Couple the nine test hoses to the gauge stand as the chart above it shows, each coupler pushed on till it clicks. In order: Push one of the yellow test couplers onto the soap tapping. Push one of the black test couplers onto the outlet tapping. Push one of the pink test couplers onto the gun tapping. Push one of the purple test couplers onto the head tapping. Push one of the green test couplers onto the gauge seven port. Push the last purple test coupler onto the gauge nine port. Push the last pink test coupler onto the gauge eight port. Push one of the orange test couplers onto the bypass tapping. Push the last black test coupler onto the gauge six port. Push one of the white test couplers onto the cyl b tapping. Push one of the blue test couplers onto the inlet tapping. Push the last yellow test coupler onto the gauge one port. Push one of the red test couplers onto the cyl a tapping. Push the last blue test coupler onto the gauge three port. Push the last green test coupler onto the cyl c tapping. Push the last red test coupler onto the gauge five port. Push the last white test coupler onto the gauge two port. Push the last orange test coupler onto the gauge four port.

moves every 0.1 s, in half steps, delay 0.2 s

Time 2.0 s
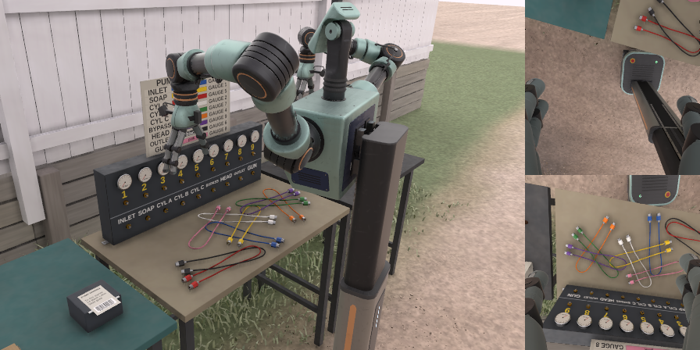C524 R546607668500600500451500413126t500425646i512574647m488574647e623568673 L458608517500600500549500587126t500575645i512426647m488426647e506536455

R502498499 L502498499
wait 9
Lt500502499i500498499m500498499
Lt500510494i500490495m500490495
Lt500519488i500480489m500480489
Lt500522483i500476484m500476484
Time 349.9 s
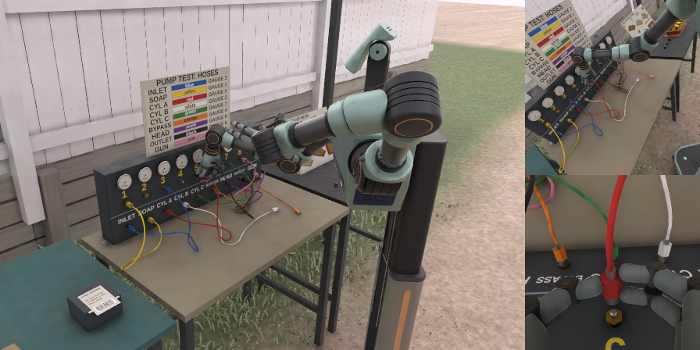C524 R448702683480596518434500425013t500484630i512514630m488514631e537662656 L509603535498534594591540488126t500602626i512397629m488397629e572548444

R493496508500498500500
R487494513501498502500
R484494515501498502500
R487496513
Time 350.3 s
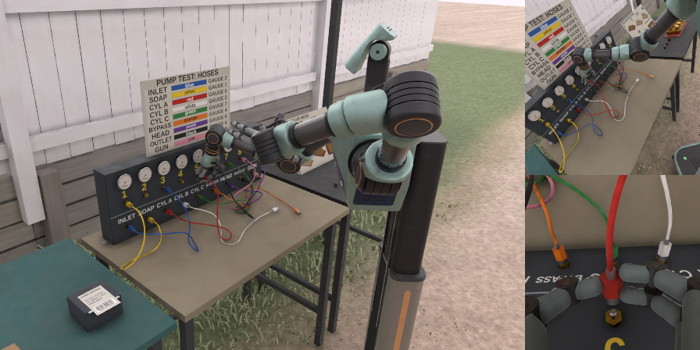C524 R448702683480596518435500424013t500483630i512514630m488513631e536662656 L508603535498534594591540488126t500602626i512397629m488397629e572548444

R490496510
R492496509
R492498509
R490498510501500502500t500511494
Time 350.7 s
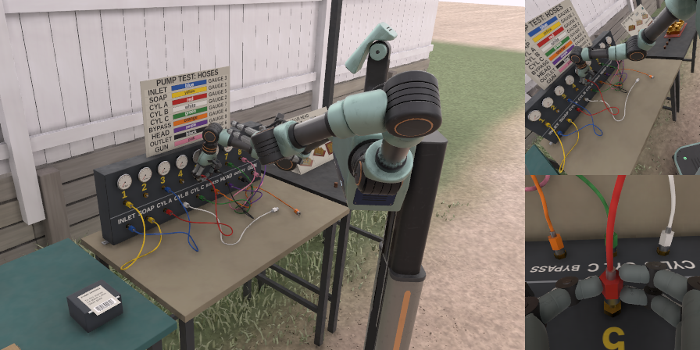C524 R444702686479596518435500424013t500483630i512514630m488513631e532659656 L508603535498534594591540488126t500602626i512397629m488397629e572548444

R488496514t500512494i500491496m500489494
R487496516t500513493i500490495m500488493
R485496517t500514492i500489495m500487493
R484496518
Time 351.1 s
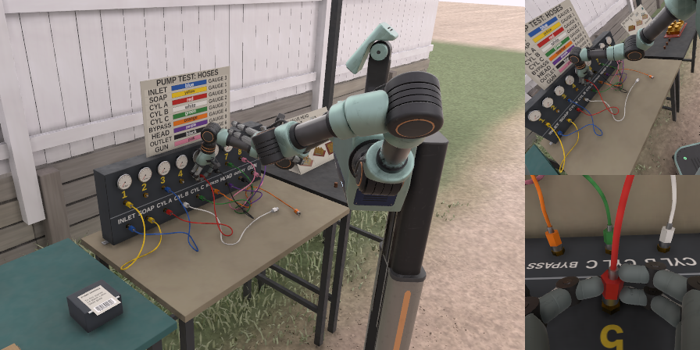C524 R443702687479596518436500424012t500484629i512513630m488513630e531658656 L509603534498534594591540488126t500602626i512397629m488397629e572548444

R487496516t500514491i500489494
R488496514
R493496511
R498496507
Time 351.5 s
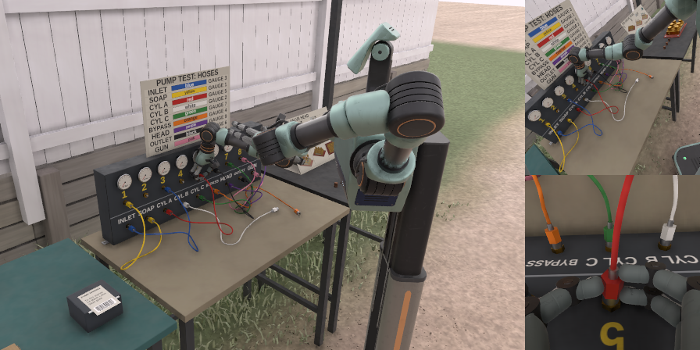C524 R442702688479596518436500423012t500484629i512513630m488513630e529656655 L509603534498534594591540488126t500602626i512397629m488397629e572548445

R503496500
R506496498
R506496498
R506496498
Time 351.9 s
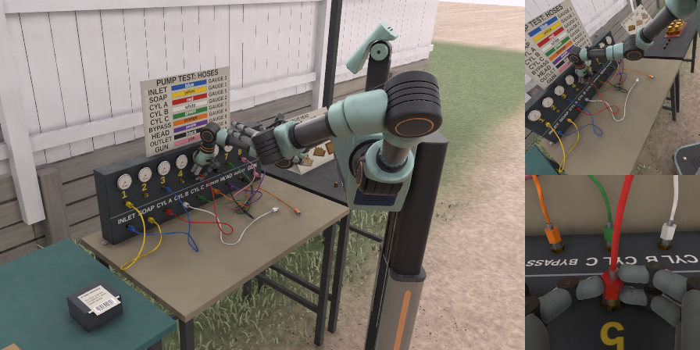C524 R442702688479596518436500424012t500484629i512513630m488513630e531658656 L508603535498534594591539488126t500602626i512397629m488397629e572548445

Rt500512492i500490495m500489494
Rt500514491i500489494m500487493
Rt500511494i500491496m500490495
Rt500504498i500497499m500496499
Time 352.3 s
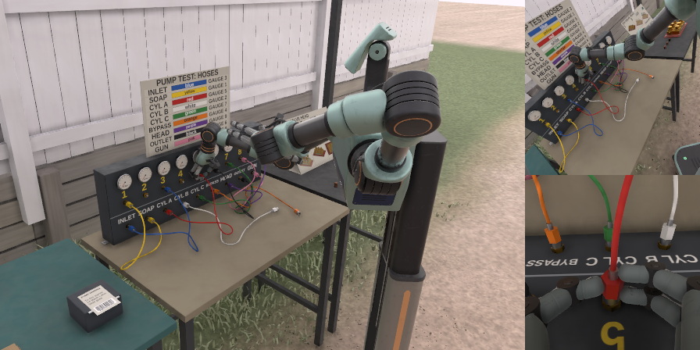C524 R442702688478596518436500424012t500484629i512513630m488513630e531658656 L508603535498534594591540488126t500602626i512397629m488397629e572548444

Rt500499500i500501500m500501500
Rt500498500i500502500m500502500
Rt500497500i500503500m500504500
Rt500495500i500504500m500504500
Rt500494500i500506500m500507500
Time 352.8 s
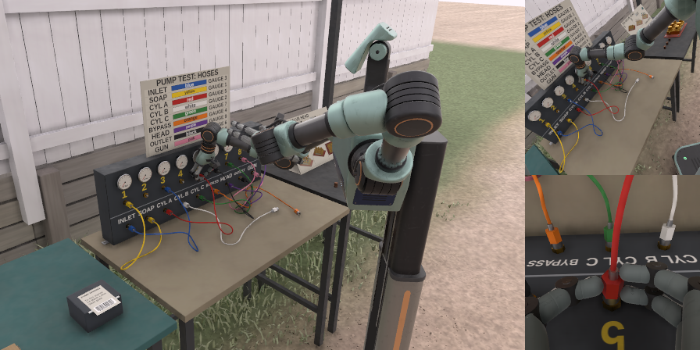C524 R443701687478596518436500424015t500483629i512514630m488515631e531658656 L509603535498534594591540488126t500602626i512397629m488397629e572548444

Rt500496500i500505500
Ri500504500
Rm500501500
hold
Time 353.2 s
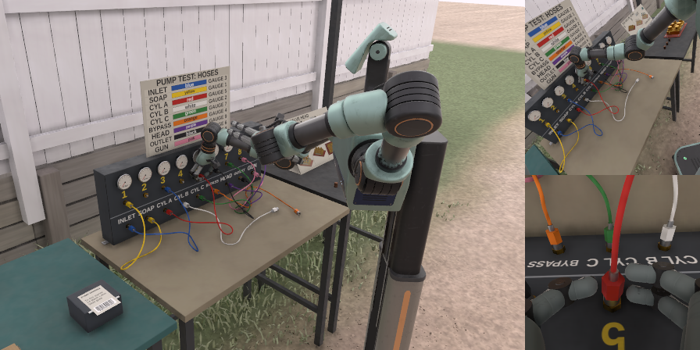C524 R443702687479596518435500424026t500477629i512520630m488521631e532658656 L508603535498534594591540488126t500602626i512397629m488397629e572548444

hold
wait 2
R515486490
R529470482500502500500
R551454477500510500500
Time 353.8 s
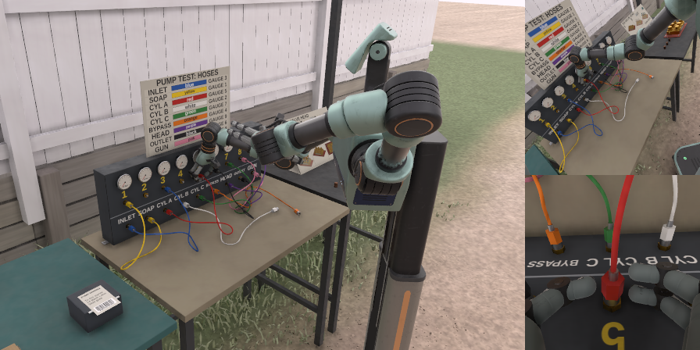C524 R443702687479596518435500424029t500477629i512522631m488522631e532658656 L508603535498534594591540488126t500602626i512397629m488397629e572548444

R571446480498522501500
R592460491497538500500
R605482501497552500500
R607502507497560500500
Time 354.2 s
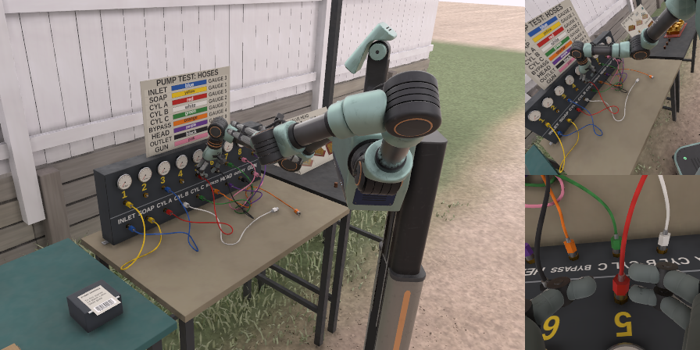C524 R453693683479596520430500429029t500477629i512522631m488522631e540662660 L508603535498534594591539488126t500602626i512397629m488397629e572548444

R601516509496564501500
R590532508496568501500
R582542507496568501500
R578548505497568502500
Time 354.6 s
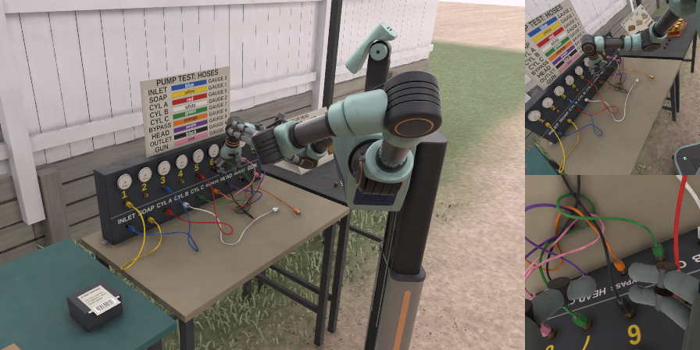C524 R474693684488596525407498463029t500477629i512522631m488522631e557663671 L509603535498534594591540488126t500602626i512397629m488397629e572548444

R578550505498568501500
R575552504498566501500
R578554505497566502500
R585558507498568504500
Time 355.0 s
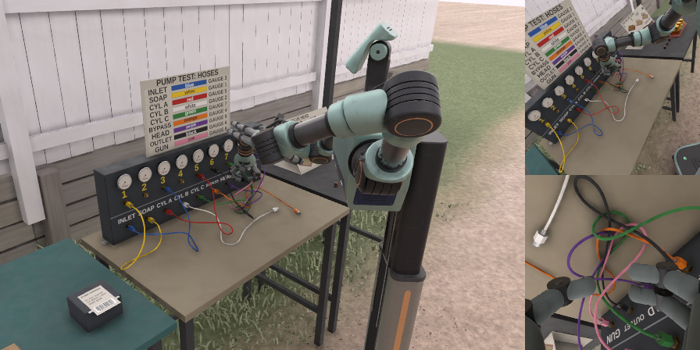C524 R491703685499596527401496513029t500477629i512522631m488522631e570661677 L508603535498534594591539488126t500602626i512397629m488397629e572548445

R589560506500566503500
R585562507500556503500
R575560504500546503500
R554546503501530502500
